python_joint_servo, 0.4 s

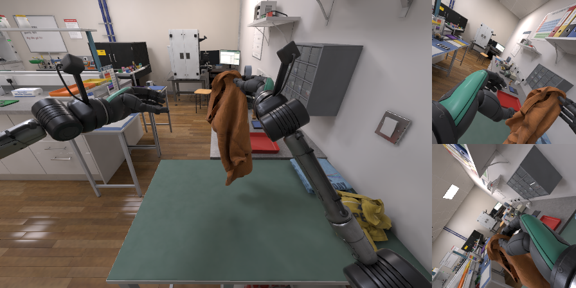R joints 42 16 -28 117 -8 -62 123, 591 -59 1346, 73 69 3, 69 -73 0, 0, tips 16 45 122, 21 59 126, 5 57 125, -12 52 122, -27 55 109. L joints 65 68 -55 114 55 -23 101, 566 147 1294, 37 -88 -29, -93 -33 -17, 55, tips 15 -12 124, 21 -81 125, 4 -82 125, -12 -82 121, -28 -84 109. Torso joints 367. Base. Head 0 30. Camera 102 0 1447, 85 0 -52, 0 -100 0
right.servo_j([0.733, 0.274, -0.487, 2.035, -0.132, -1.084, 2.155])
right.gripper.move(0.000)
right.move_thumb(0.016, 0.045, 0.122)
right.move_index(0.021, 0.059, 0.126)
right.move_middle(0.005, 0.057, 0.125)
right.move_ring(-0.012, 0.052, 0.122)
right.move_little(-0.027, 0.055, 0.109)
left.servo_j([1.126, 1.193, -0.954, 1.994, 0.961, -0.408, 1.766])
left.gripper.move(0.055)
left.move_thumb(0.015, -0.012, 0.124)
left.move_index(0.021, -0.081, 0.125)
left.move_middle(0.004, -0.082, 0.125)
left.move_ring(-0.012, -0.082, 0.121)
left.move_little(-0.028, -0.084, 0.109)
torso.move(0.367)
base.move(0.000, 0.000, 0.000)
head.move(0.000, 0.525)

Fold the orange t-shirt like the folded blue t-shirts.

right.servo_j([0.797, 0.284, -0.462, 2.034, -0.034, -1.143, 2.094])
right.move_thumb(0.018, 0.061, 0.114)
right.move_index(0.020, 0.044, 0.120)
right.move_middle(0.004, 0.052, 0.123)
right.move_ring(-0.012, 0.053, 0.121)
left.servo_j([1.002, 1.255, -0.877, 2.047, 0.819, -0.382, 2.125])
left.move_thumb(0.015, -0.011, 0.124)
torso.move(0.368)
